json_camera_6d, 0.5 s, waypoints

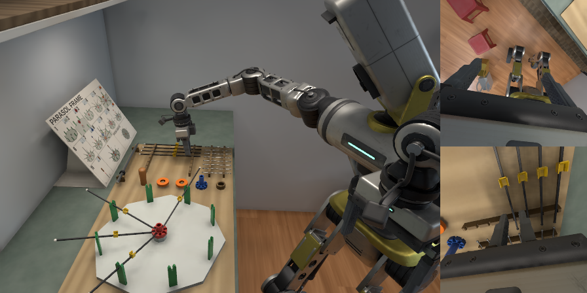R -130 16 1217, 11 85 51, 2 -52 86, 20. L 246 169 470, -3 86 52, -43 -48 77, 110. Base. Camera 701, 3 -86 -52
{"right": {"position": [-0.130, 0.016, 1.217], "rotation": [-0.994, 0.083, 0.077, 0.023, -0.517, 0.856], "gripper": 0.020}, "left": {"position": [0.246, 0.169, 0.470], "rotation": [-0.902, 0.198, -0.384, -0.431, -0.478, 0.766], "gripper": 0.110}, "base": [0.000, 0.000, 0.000]}

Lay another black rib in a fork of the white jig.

{"right": {"position": [-0.130, 0.038, 1.229], "rotation": [-0.994, 0.083, 0.077, 0.023, -0.517, 0.856], "gripper": 0.020}, "left": {"position": [0.246, 0.169, 0.470], "rotation": [-0.902, 0.198, -0.384, -0.430, -0.478, 0.766], "gripper": 0.110}, "base": [0.000, 0.000, 0.000]}
